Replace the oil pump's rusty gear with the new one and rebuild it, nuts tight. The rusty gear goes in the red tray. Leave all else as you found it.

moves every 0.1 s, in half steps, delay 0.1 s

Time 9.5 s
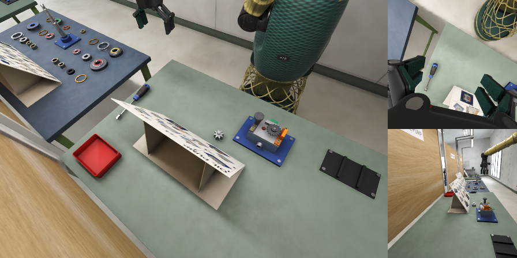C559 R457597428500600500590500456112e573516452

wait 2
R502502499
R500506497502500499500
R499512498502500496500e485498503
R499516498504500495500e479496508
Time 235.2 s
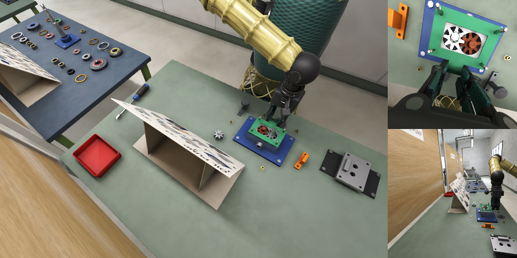C559 R567649349500600500421500562028e492557436

hold
R500500500
hold
R500500500500500500513
hold
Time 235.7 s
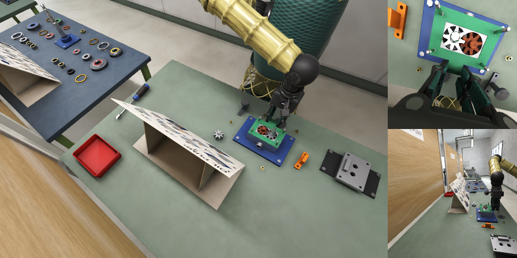C559 R567650349500600500421500562028e492557436

hold
hold
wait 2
R500476500500498500500
R496452498500490500500
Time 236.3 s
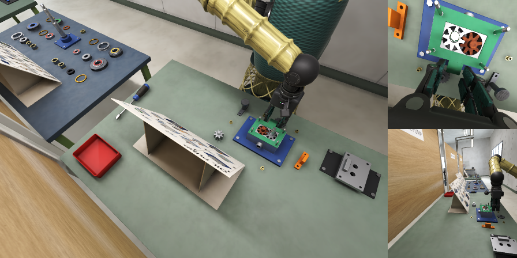C559 R567650349500600500421500562041e492557436

R481434491500468500500
R463436482500444500500
R449460477500426500500e460538506
R446488477500418500483e454554498
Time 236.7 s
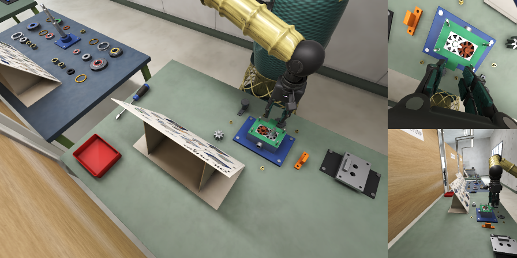C559 R563637348500600500409500542041e489557439

R455514478500428500500
R467524484500448500500
R484516492500474500500
R496504498500492500500
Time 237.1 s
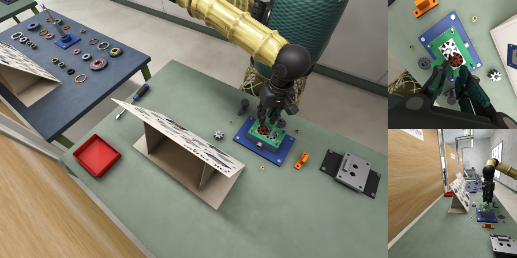C559 R554638343500600500400500491024e482567439

hold
R501500502
hold
hold
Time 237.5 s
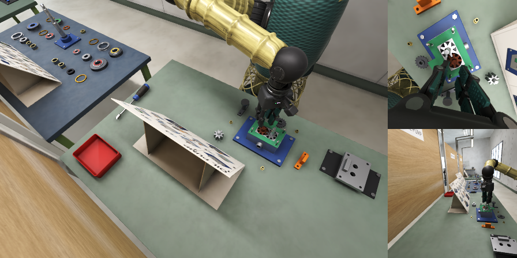C559 R553639343500600500401500488024e481568438

R502518499
R502538499
R502544499
R500536500e493516493
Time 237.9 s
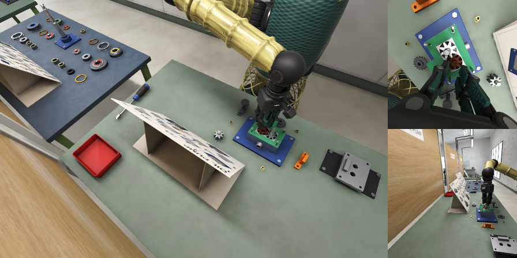C559 R553643343500600500401500488024e481569438

R501520502498500501500e494512495
R500508500
R500502500500500500490
R500502500500500500490
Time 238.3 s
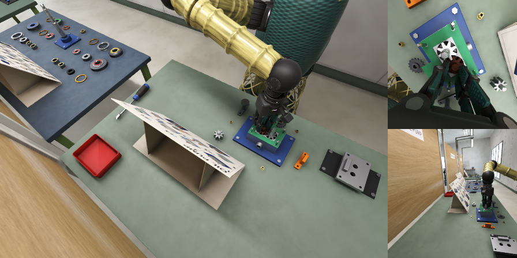C559 R553648343500600500401500488024e480571436

R500502500500500500478
hold
hold
hold
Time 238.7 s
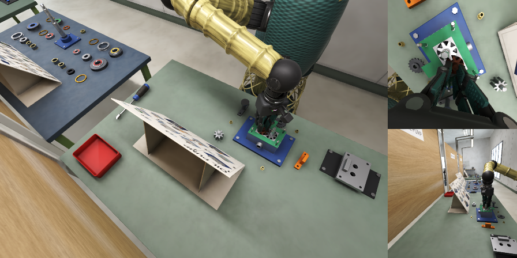C559 R553648343500600500401500488013e480571436

hold
hold
R500480500
R500458500
R500434500
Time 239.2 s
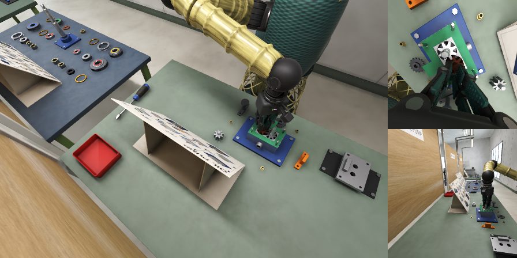C559 R553646343500600500401500488013e480571437

R500422500e510472515
R502406499e513470515
R502396499e516466516
R503406500e517468513
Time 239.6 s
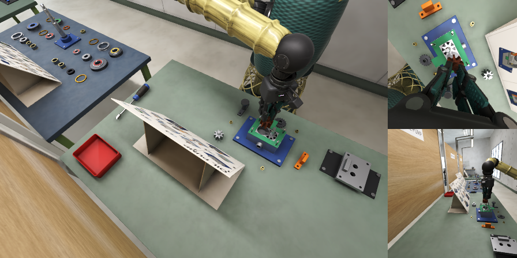C559 R553628343500600500401500488013e482565440

R501430502e514476510
R500464500
hold
hold
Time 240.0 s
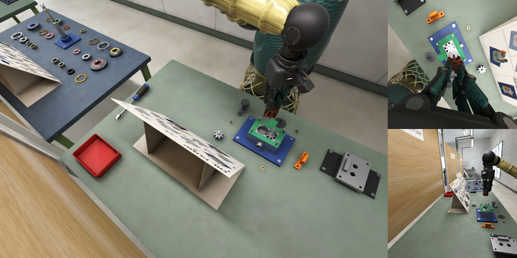C559 R553615343500600500401500488013e485560442

hold
hold
B501500499
B509500495
B524500488
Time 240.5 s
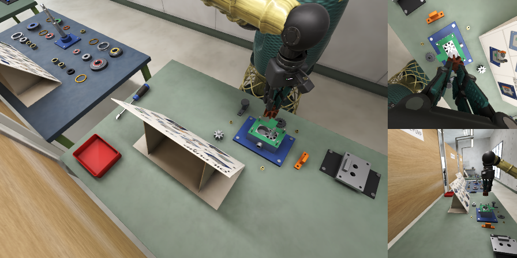C559 R553615343500600500401500488013e485560442

R498502494 B539499479
R494504495 B548499472
B549499472
R501496502 B544499475
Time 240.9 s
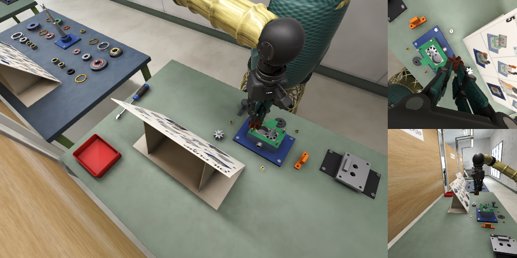C559 R536616331500600500400500494013e476560435

B534499481
R504496502 B518499489
hold
hold
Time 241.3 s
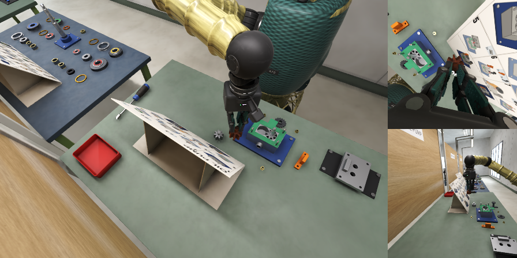C559 R522616326501600500400501499013e466560432

hold
hold
hold
hold
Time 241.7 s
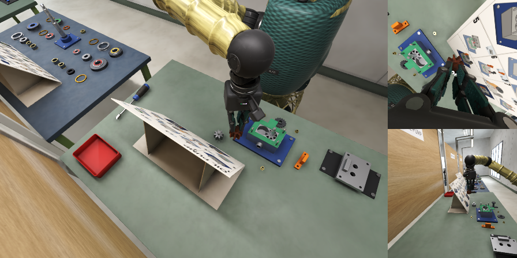C559 R523615326500600500400500498013e466560431

hold
hold
hold
R500472500500502500500 B500500500
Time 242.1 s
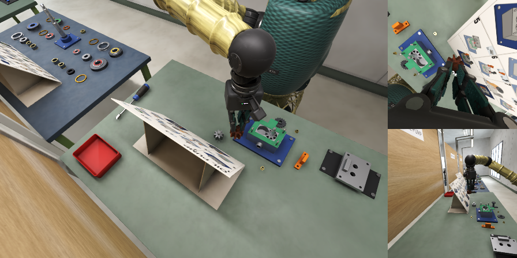C559 R523615326500600500400500498013e466560431

R497442500500506500500
R493414501500516500500
R484400500500530500500e525462516
R469400501500552500500e527460519
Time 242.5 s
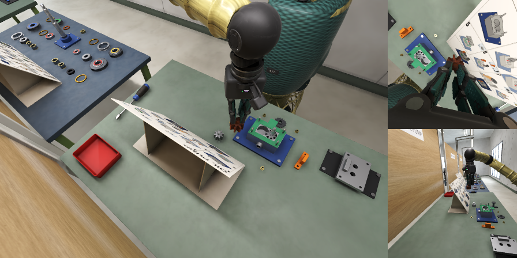C559 R522602326501600500400501507013e469555433

R455410500501572501500e530456524
R448434498501588501500e528458523
R442456495499596501500e526464523
R437478492499600501500e522472518
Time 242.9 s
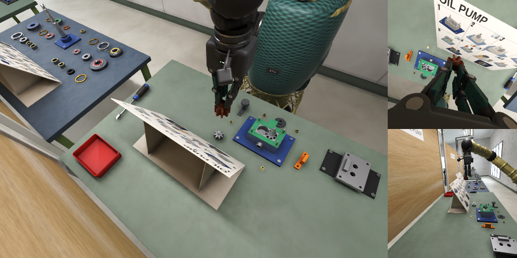C559 R512585325501600501420500560013e475546438

R434488492500600503500e520476514
R431494489501600501500
R430498487500600500500
R426500488499600501500
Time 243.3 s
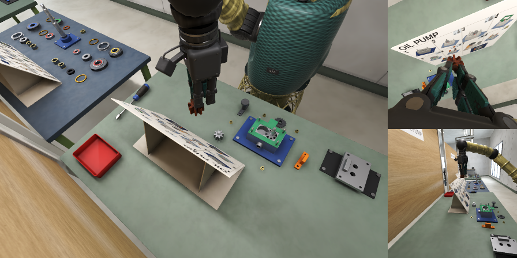C559 R497582323501600501483499599013e479541441

R421500489500600503500e516488497
R420498488500600503500e515492492
R418500489501600501500e516492488
R414498493501600501500e516494485
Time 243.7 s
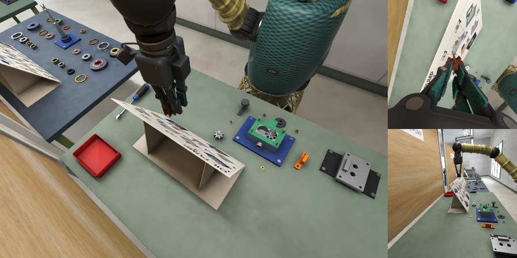C559 R480583320501600500556499583013e482538440

R412498495500600503500e515496484
R411500496500600503500e513500481
R411500499501598501500e510504478
R409498503501598501500e507506478
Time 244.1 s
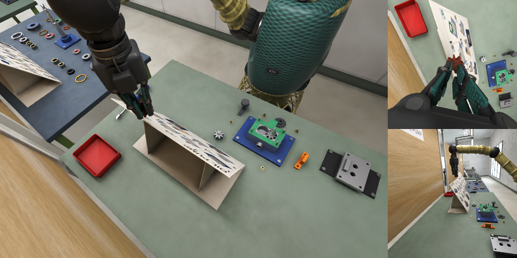C559 R460583319501600500598499522013e485538437

R409498506500600503500e506508476
R410500510500600503500e503512476
R411500512501600501500e500516473
R413500513501600501500e496518471
